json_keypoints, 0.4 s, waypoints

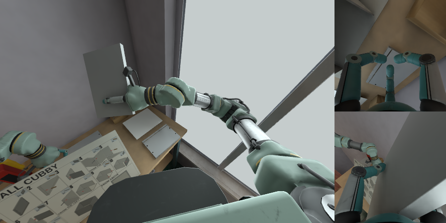R 446 137 1232, 29 92 -24, 71 -38 -59, 7, tips 0 -19 146, 5 6 142, -4 6 143. L 400 493 886, 0 1 -100, -17 99 1, 18, tips 0 17 132, 15 -8 133, -15 -9 133. Base. Head -10 46. Camera 106 -11 1499, 68 -12 -72, -17 -98 0
{"right": {"points": [411.0, 26.2, 1261.3, 436.4, 142.3, 1239.9, 455.5, 132.1, 1224.0], "thumb": [0.0, -18.9, 145.8], "index": [5.0, 6.4, 142.1], "middle": [-3.8, 6.4, 143.1]}, "left": {"points": [400.8, 492.8, 1006.4, 397.2, 512.2, 886.5, 403.4, 474.7, 886.3], "thumb": [0.0, 17.1, 132.3], "index": [14.5, -8.4, 132.6], "middle": [-14.7, -8.8, 132.8]}, "base": [0.0, 0.0, 0.000], "head": [-0.175, 0.801]}

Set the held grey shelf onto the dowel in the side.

{"right": {"points": [445.1, -13.5, 1234.1, 484.1, 103.5, 1253.2, 505.8, 86.4, 1190.3], "thumb": [0.0, 23.2, 112.1], "index": [-31.3, -18.6, 95.8], "middle": [33.0, -18.7, 93.7]}, "left": {"points": [400.6, 492.9, 1006.4, 397.0, 512.2, 886.5, 403.2, 474.9, 886.2], "thumb": [0.0, 16.9, 131.9], "index": [14.7, -8.4, 132.8], "middle": [-14.6, -8.8, 132.9]}, "base": [0.0, 0.0, 0.001], "head": [-0.174, 0.801]}
